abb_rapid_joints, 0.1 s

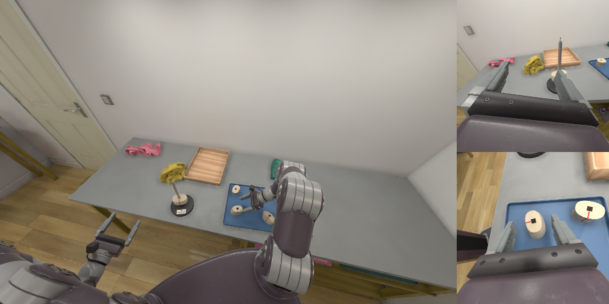R joints 35 48 59 59 63 53 17, 406 -239 85, 24 70 -67, 95 -32 0, 73. L joints 54 54 24 116 -79 -89 145, 412 301 267, 90 -43 -7, -43 -83 -35, 94. Torso joints 819. Base. Head -18 43. Camera 21 -25 920, 69 -23 -69, -31 -95 0
T_ROB_R: MoveAbsJ [35.5,47.8,59.4,58.9,62.7,53.2,16.8], vmax, fine, tool0;
T_ROB_R: g_MoveTo 72.6;
T_ROB_L: MoveAbsJ [54.2,54.2,24.1,116.4,-79.1,-88.7,144.8], vmax, fine, tool0;
T_ROB_L: g_MoveTo 94.0;
Set_torso [819.4];
Set_base [0.0,0.0,0.0];
Set_head [-18.2,43.5];

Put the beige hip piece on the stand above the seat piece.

T_ROB_R: MoveAbsJ [35.1,48.5,59.4,58.5,63.2,53.0,16.6], vmax, fine, tool0;
